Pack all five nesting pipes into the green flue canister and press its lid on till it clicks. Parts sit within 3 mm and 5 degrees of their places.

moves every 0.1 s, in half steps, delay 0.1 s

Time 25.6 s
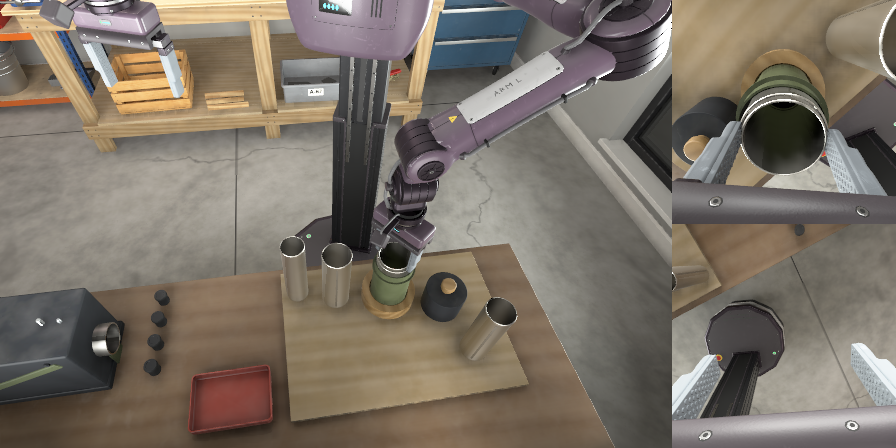C551 R426590393500600500403500522110e406507466 L537667363500600500427500568070e597555376

hold
L502498501
hold
hold
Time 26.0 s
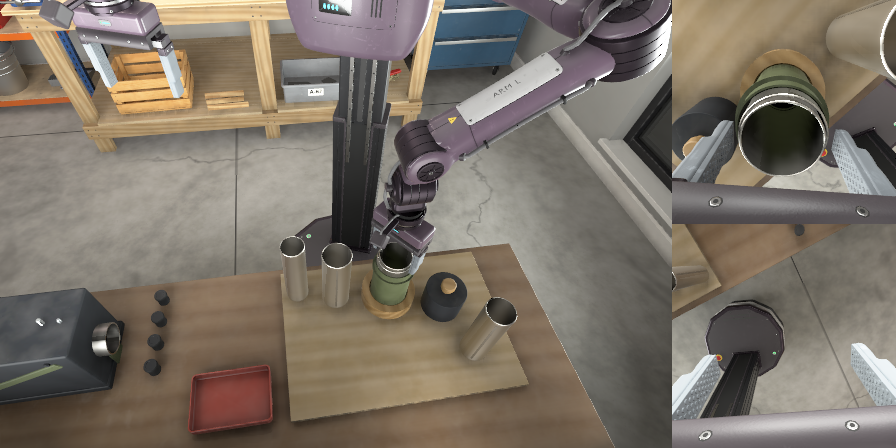C551 R426590393500600500403500522110e406507466 L537667363500600500427500568083e596555376

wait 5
L500500500
hold
hold
hold
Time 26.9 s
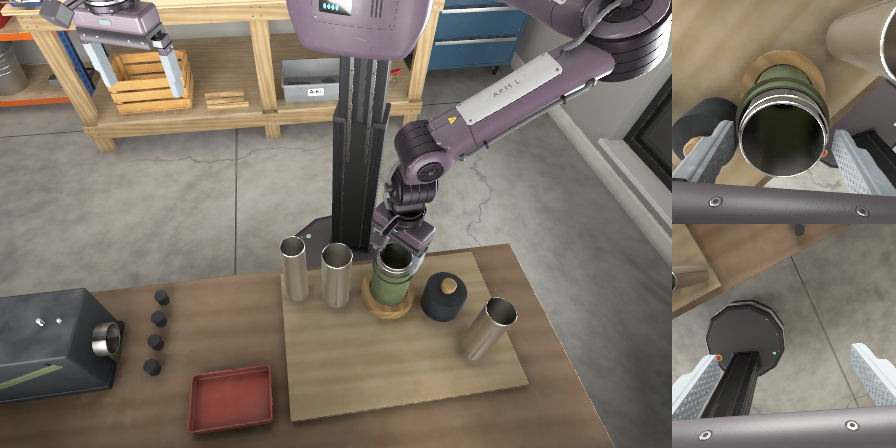C551 R426590393500600500403500522110e406507466 L537667363500600500427500568083e596555376

L501480503
L501458503499500502504
L501432503499502502500
L493420502500504500500
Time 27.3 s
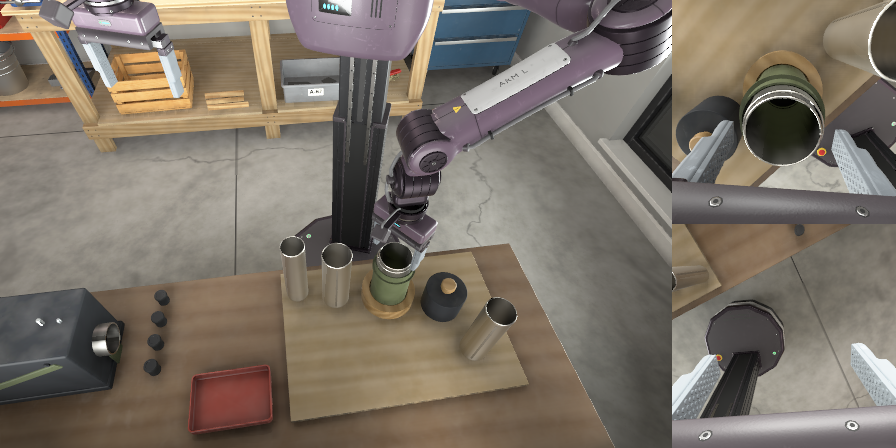C551 R426590393500600500403500522110e406507466 L537661363499600500427500568083e598553377

L456436501501504498500e463466491
L418468502501504498500e419482477
L398488500501504498500e401500476
L394500499500506500500e399512481
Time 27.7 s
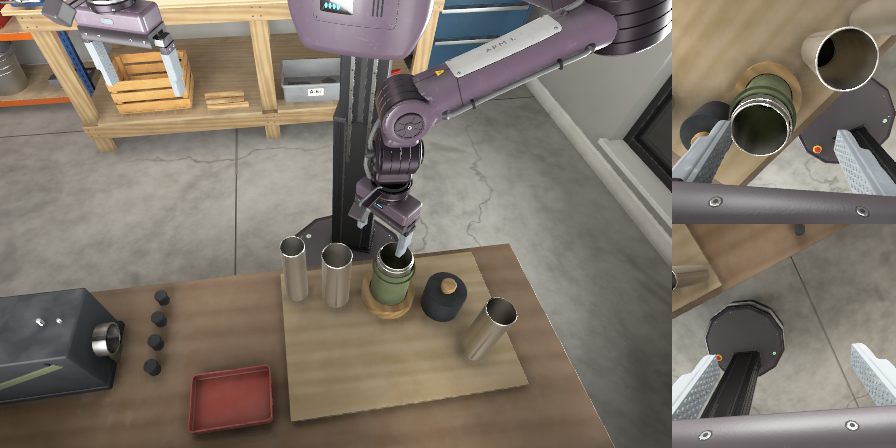C551 R427590394500600500403500522110e406507466 L525650363500600500429500570087e592546375

L410518501e412522487
L434536503499504502500e431528493
L470542503499506502500e453528498
L495538503
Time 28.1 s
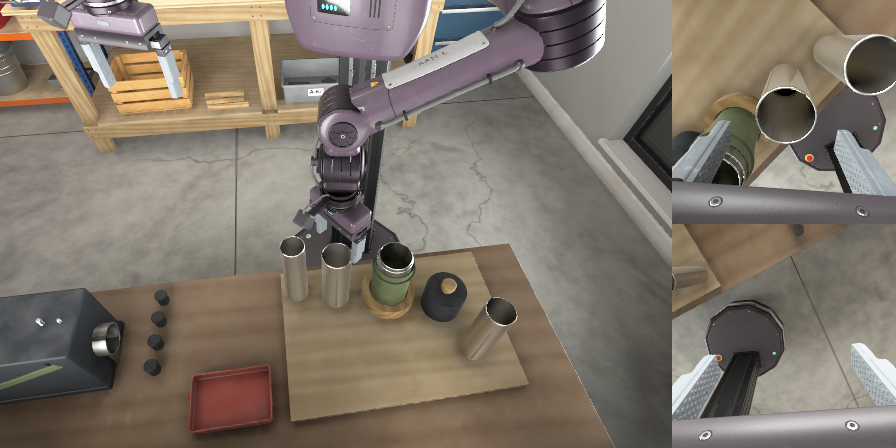C551 R426590393500600500403500522110e406507466 L506656362500600500432500573087e573550372

L504522501499502502500
hold
hold
hold
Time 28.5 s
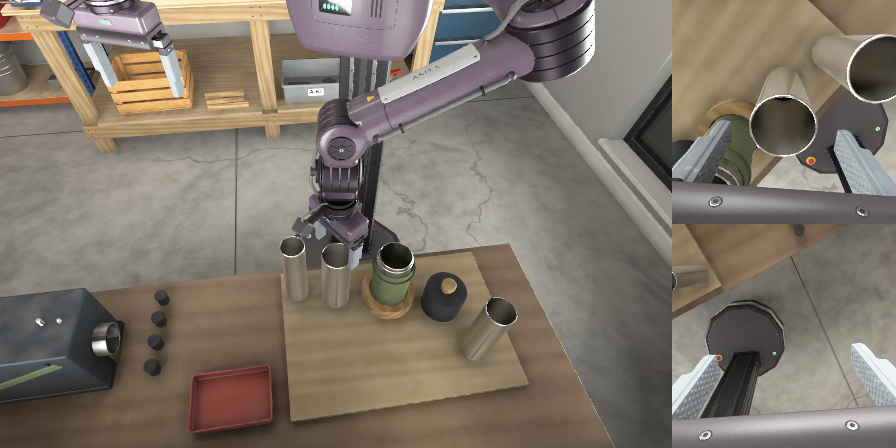C551 R427590393500600500402500522110e406507466 L507660362499600500433500574087e571553372

L504510501
L506524502
L506528502
L504526501
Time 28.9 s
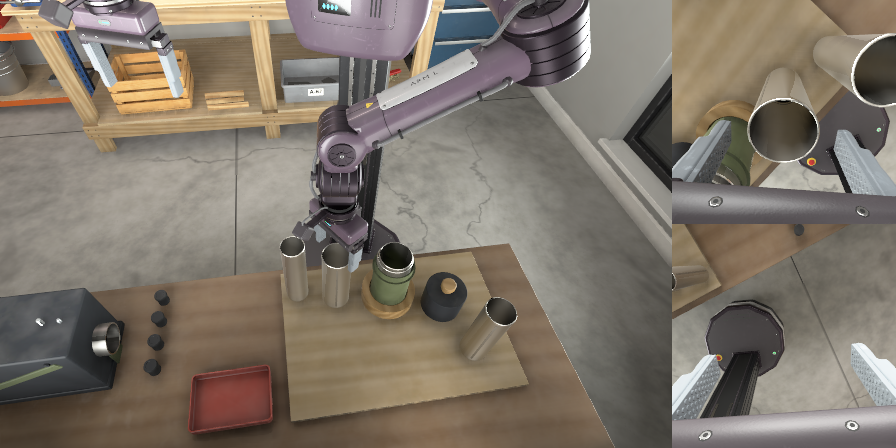C551 R426590394500600500403500522110e406507466 L507663362500600500433500574087e570555372

L501514503
hold
L501498503
L501498503500500500460
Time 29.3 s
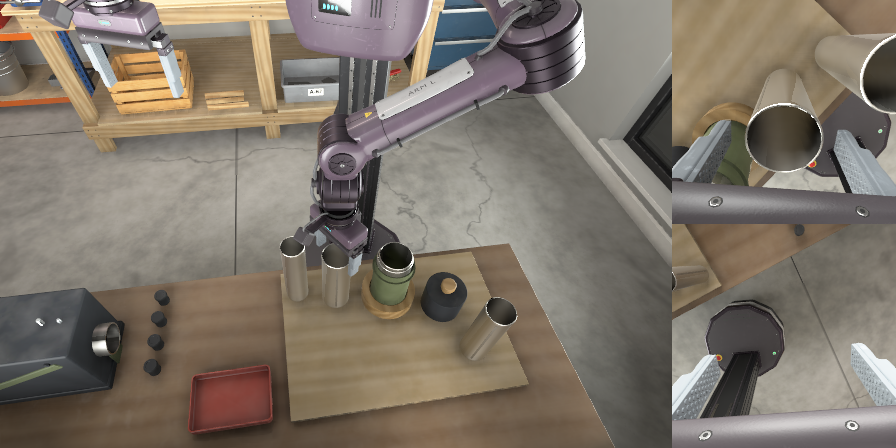C551 R426590393500600500403500522110e406507466 L507666362499600500433500574087e570557372

L504500501500500500460
L504500501500500500460
hold
hold
L501498503500500500460
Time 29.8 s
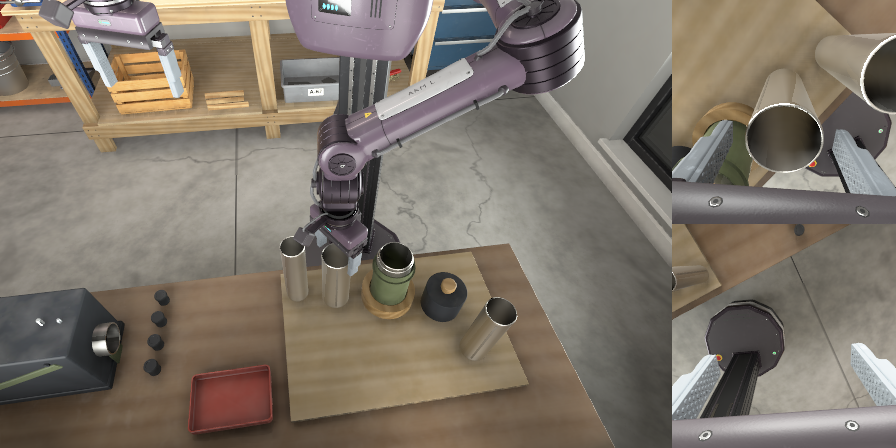C551 R426590393500600500403500522110e406507466 L507666362500600500433500574077e570557372

L501498503500500500460
L501498503500500500490
L504498501500500500490
L504498501500500500490
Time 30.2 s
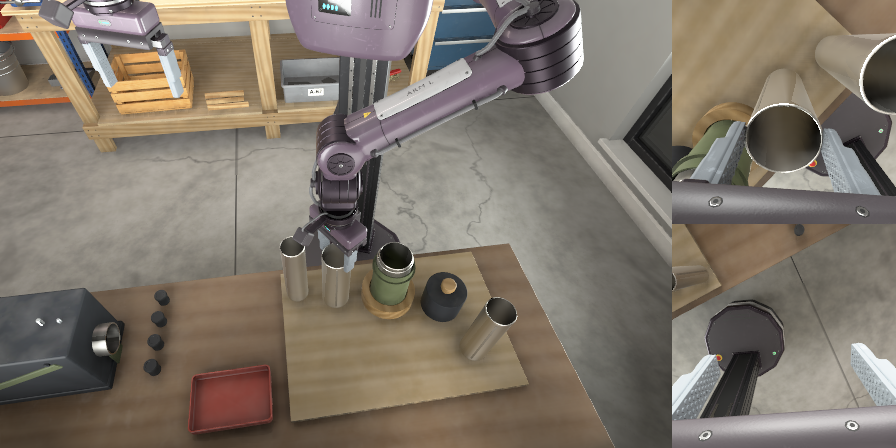C551 R426590393500600500403500522110e406507466 L507666362500600500433500574063e569557372

hold
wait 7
L503482503
L503466503
L501444503e513466500
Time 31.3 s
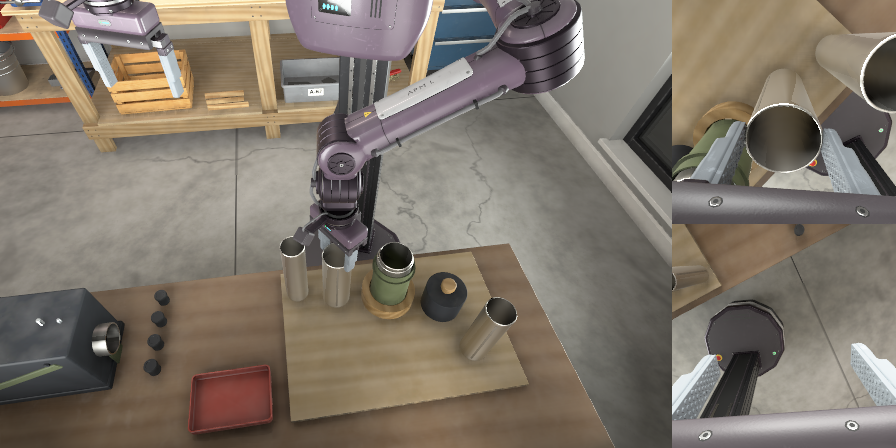C551 R426590393500600500403500522110e406507466 L507665362500600500433500574063e570556372

L504426501e514452502
L504410501e515448505
L506400502e517448507
L510396501e524448510
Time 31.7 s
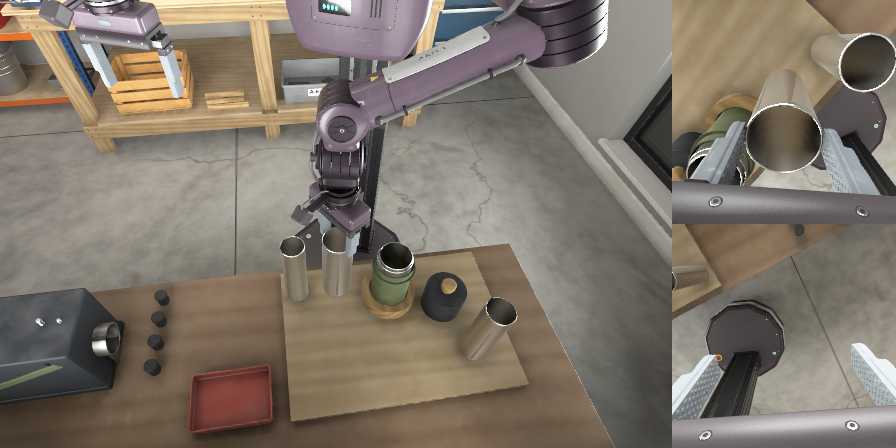C551 R426590393500600500403500522110e406507466 L507650362500600500433500574063e573547372

L518398501e529444513
L537406503e537432522
L556416503e552436527
L579440503e570450530
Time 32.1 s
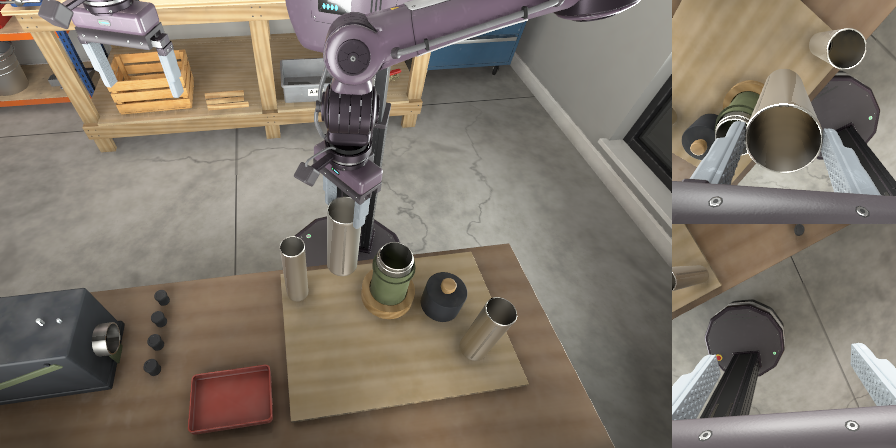C551 R426590393500600500403500522110e406507466 L511628362500600500433500574063e580534376

L591462503e577462534
L591482503e574482531
L581496502500500500500e566498524
L560504502
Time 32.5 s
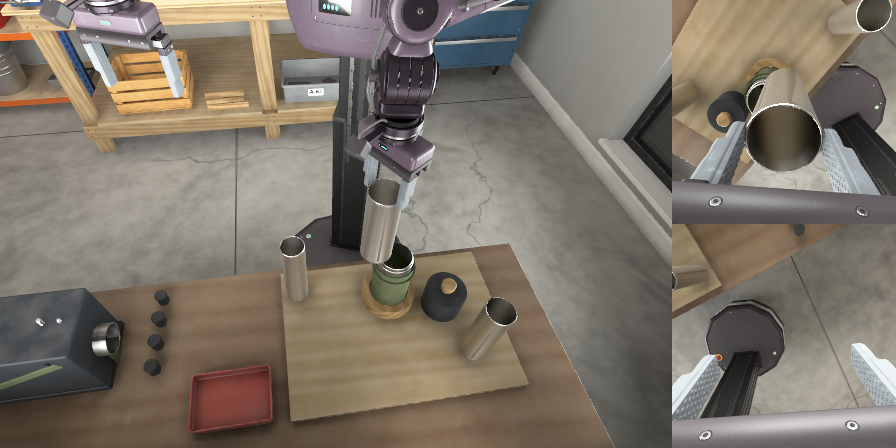C551 R427590394500600500402500522110e406507466 L529619363500600500433500574063e597526383

L537506501
L516504501
L505500504
hold
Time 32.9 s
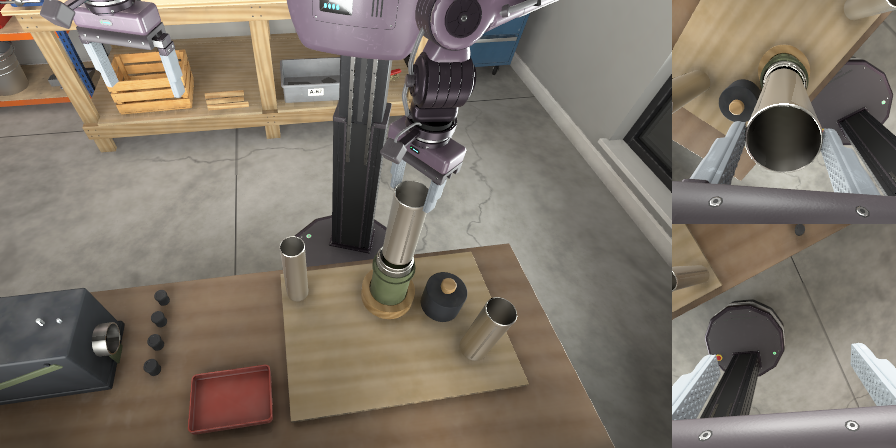C551 R427590393500600500403500522110e406507466 L538620363499600500433500574063e605527386

hold
hold
hold
L499504502
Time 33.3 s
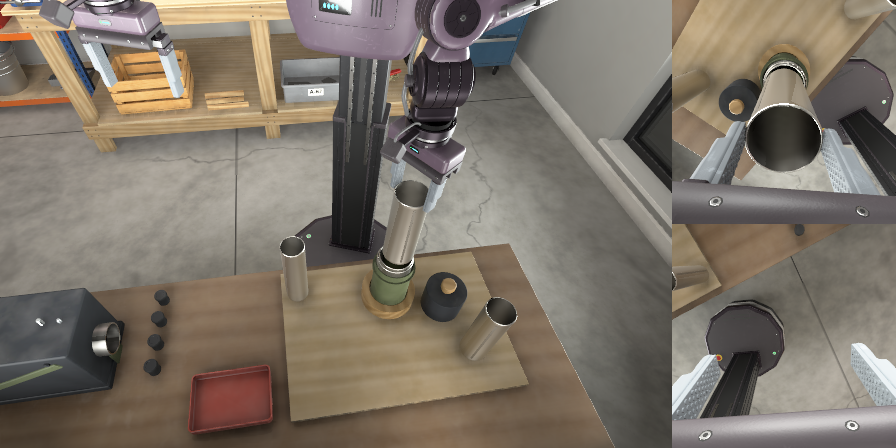C551 R426590393500600500403500522110e406507466 L538620363500600500433500574063e605527386

L497512501
L497516501
L499518502
L501526503
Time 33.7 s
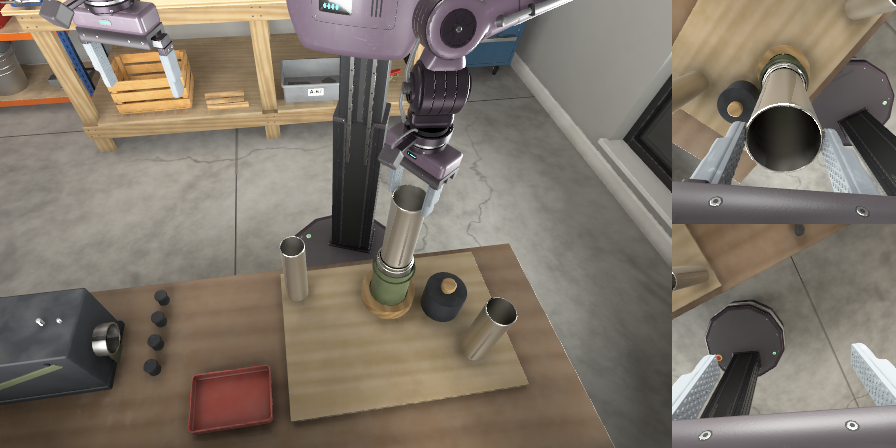C551 R426590393500600500403500522110e406507466 L538623363500600500433500574063e604528385

L501538503
L501556503
L501570503e481528481
L501578503e479532481
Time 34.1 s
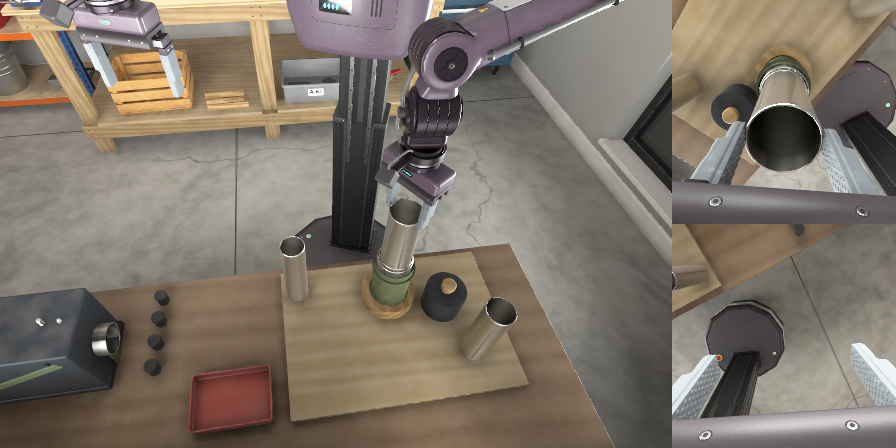C551 R427590394500600500403500522110e406507466 L537634363500600500433500574063e603533383

L502578501e483540480
L503578503e477542480
L503578503e483550482
L501572503e494568486
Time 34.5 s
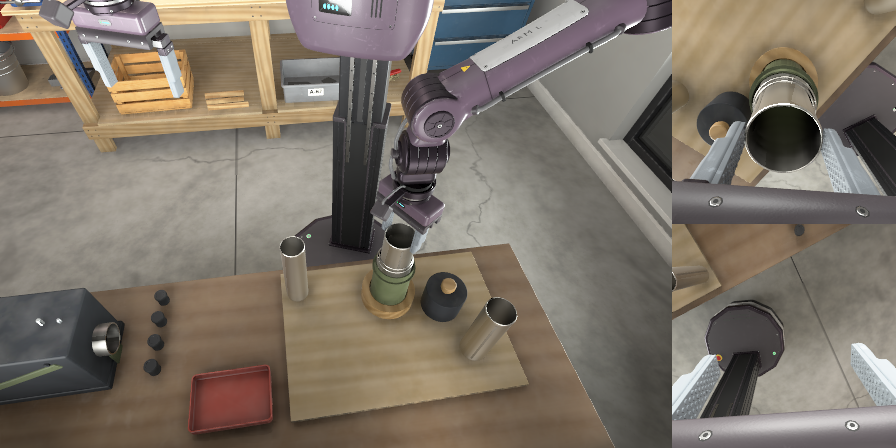C551 R426590393500600500403500522110e406507466 L538652363500600500433500574063e599540379

L501562503e499572491
L501544503e497548495
L501524503
L501508503
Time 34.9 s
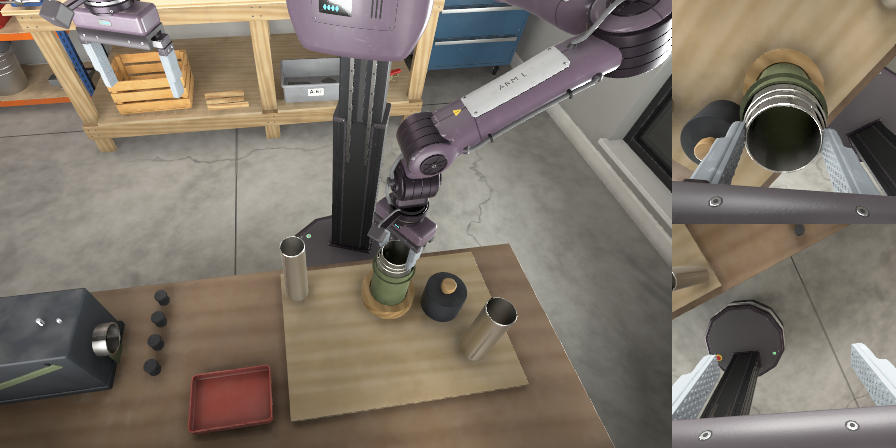C551 R427590393500600500403500522110e406507466 L538665363500600500433500574063e598554377

hold
hold
hold
L501500503500500500514
L501500503500500500513
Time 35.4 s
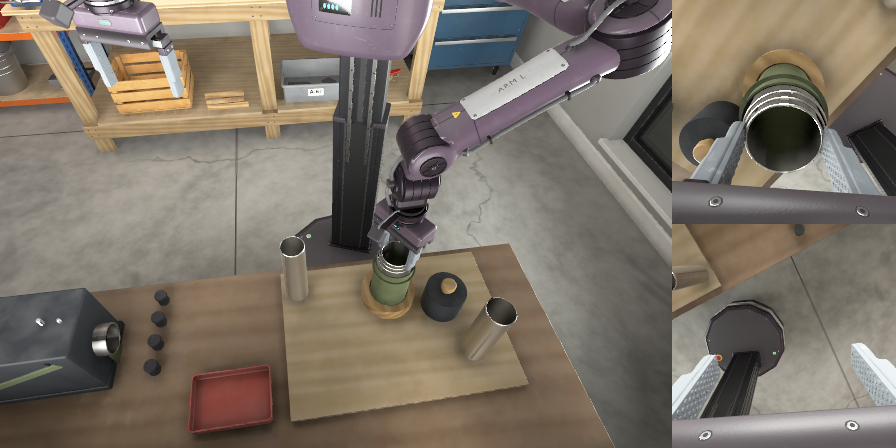C551 R426590393500600500403500522110e406507466 L538665363500600500433500574063e598554376

hold
hold
hold
hold
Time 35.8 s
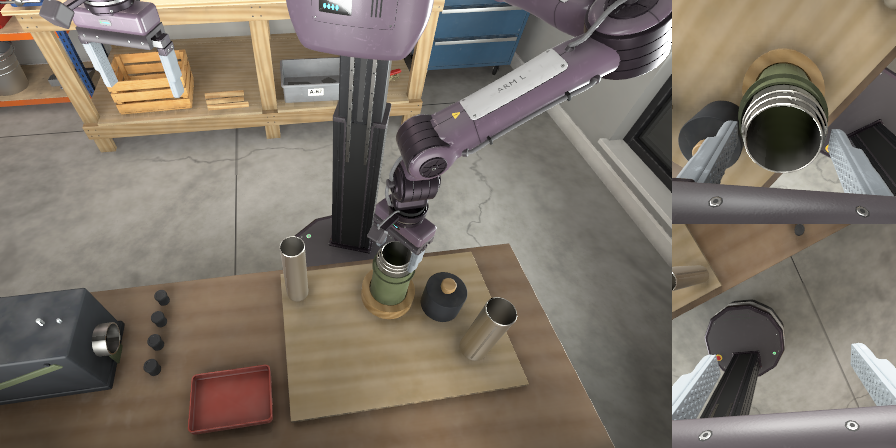C551 R426590393500600500403500522110e406507466 L538665363500600500433500574076e598554376

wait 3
L502482501
L502462501500500500504
L507438498
L517426493
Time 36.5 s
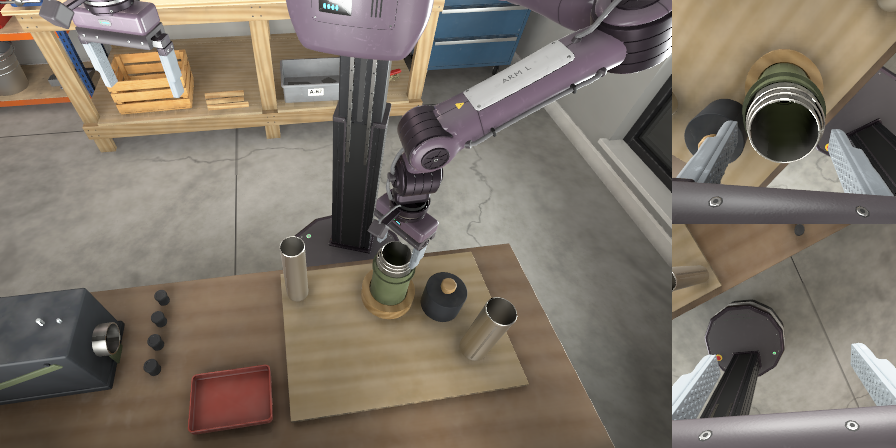C551 R426590393500600500403500522110e406507466 L538660363500600500433500574076e599552377

L544444472e536468519
L571474453e543480524
L583494442e543494524
L586500439e539498523
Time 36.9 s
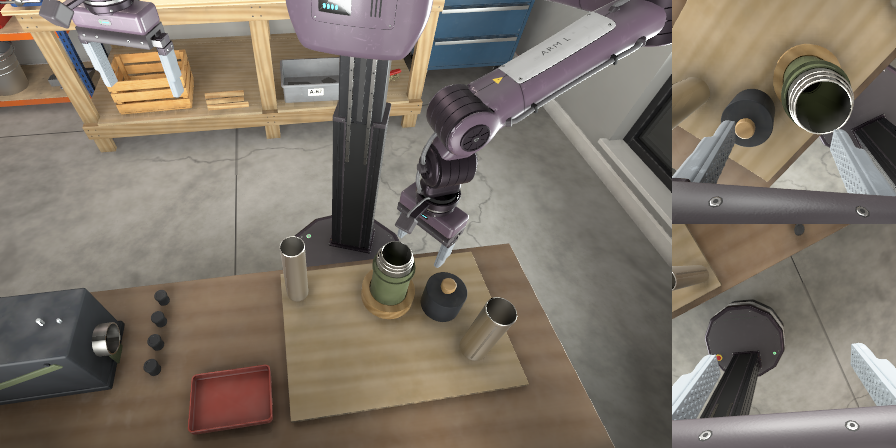C551 R426590394500600500403500522110e406507466 L549650355500600500433500574080e607546382

L586500439
L583498440
L583498442e525518514
L582500444e518516510
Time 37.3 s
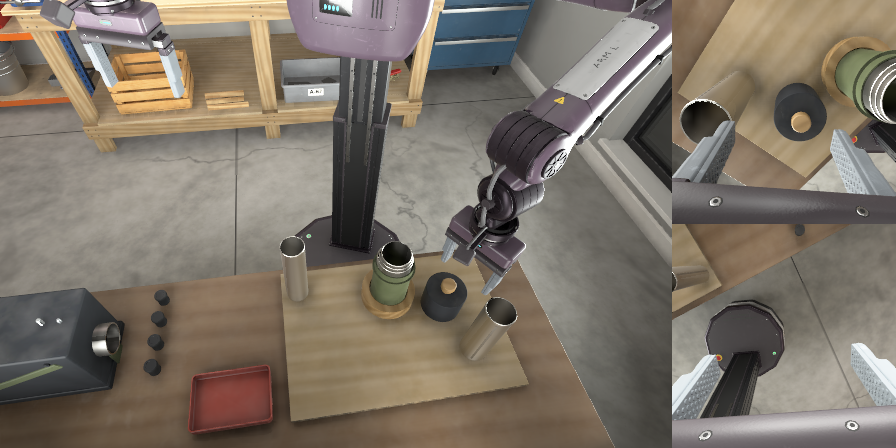C551 R427590393500600500402500522110e406507466 L568650341500600500433500574080e615546387

L576514450
L561524458
L532532476
L508534494
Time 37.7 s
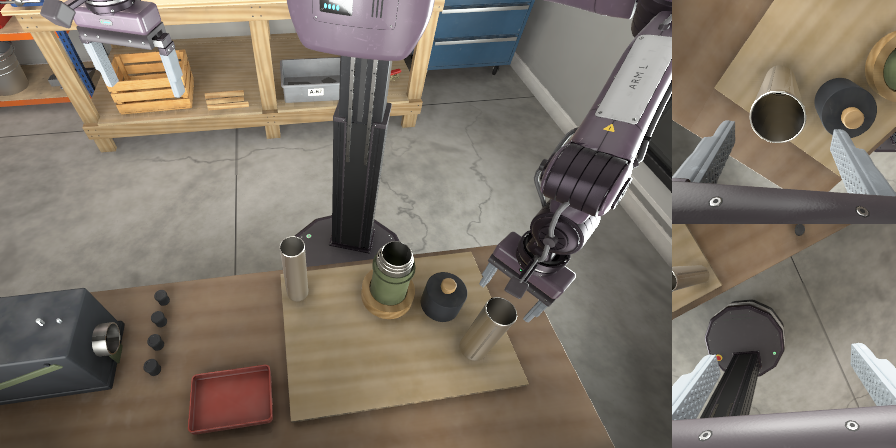C551 R427590393500600500403500522110e406507466 L582653332499600500433499574080e618550388

L499520502
L499504504
hold
hold
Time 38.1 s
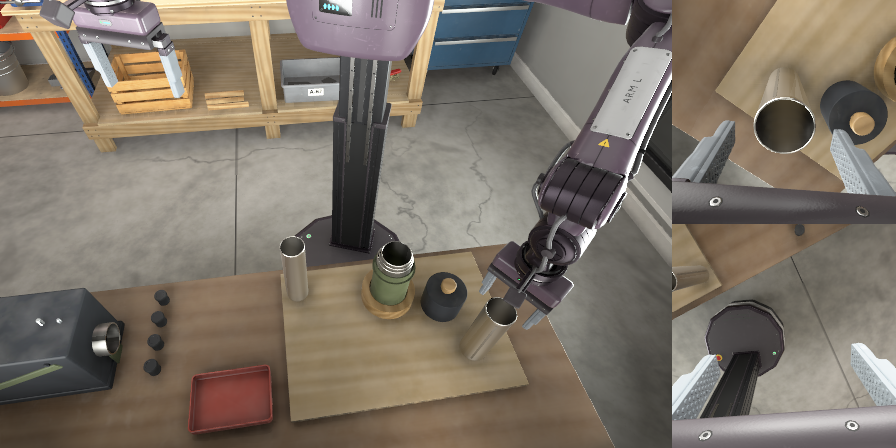C551 R427590393500600500403500522110e406507466 L583658331500600500433500574080e617552387

hold
hold
L497500501
hold
hold
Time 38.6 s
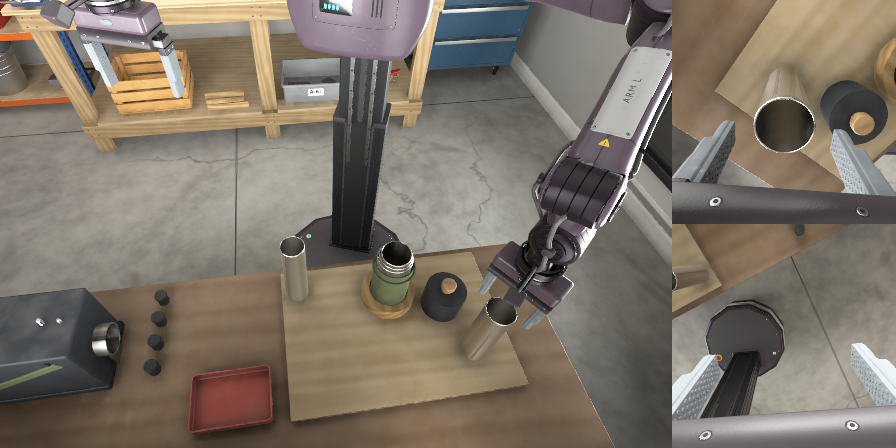C551 R427590393500600500403500522110e406507466 L583658331500600500433500574080e617552387

hold
L499508504
L499520504
L499526504
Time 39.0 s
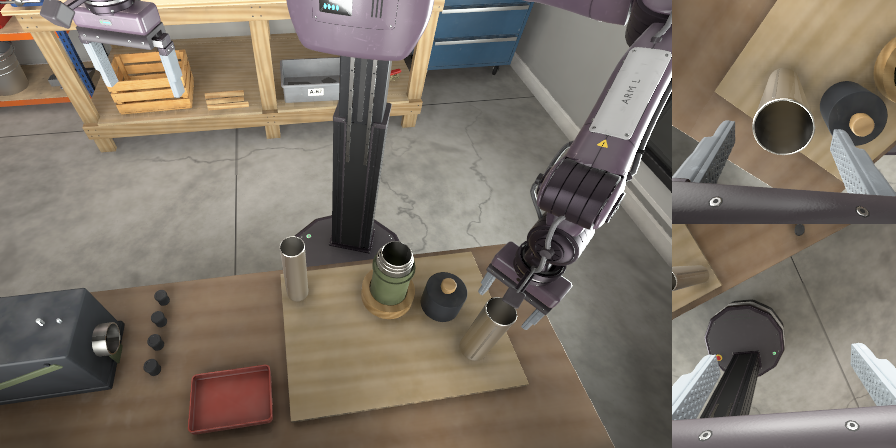C551 R427590393500600500403500522110e406507466 L583659331500600500433500574080e616552387

L499524502
hold
L499502502
L499498502500500500460
